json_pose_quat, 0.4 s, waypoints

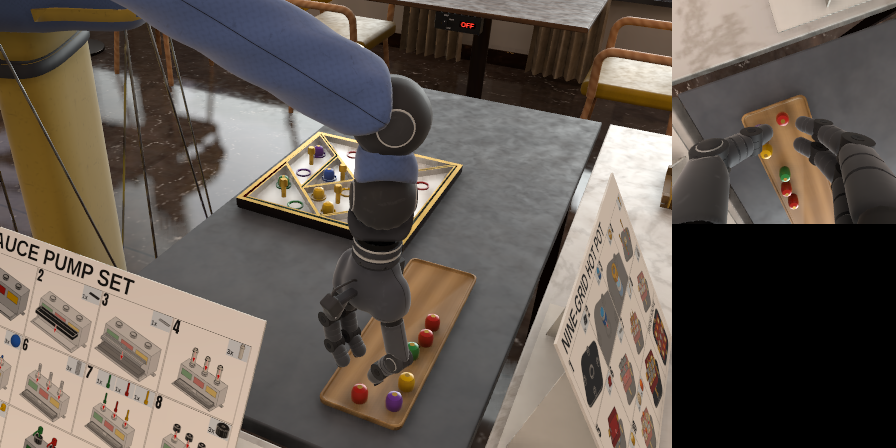R 608 -798 80, -4 4 -100, -70 71 6, 28, tips 0 -26 177, 15 24 179, -15 24 178. Base. Camera 589 -1497 737, -3 85 -53, 100 5 2
{"arm": {"position": [0.608, -0.798, 0.080], "rotation": [0.011, 0.380, -0.925, -0.029], "gripper": 0.028, "thumb": [0.000, -0.026, 0.177], "index": [0.015, 0.024, 0.179], "middle": [-0.015, 0.024, 0.178]}, "base": [0.000, 0.000, 0.000]}

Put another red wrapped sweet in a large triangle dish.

{"arm": {"position": [0.608, -0.801, 0.044], "rotation": [0.010, 0.381, -0.924, -0.022]}, "base": [0.000, 0.000, -0.001]}
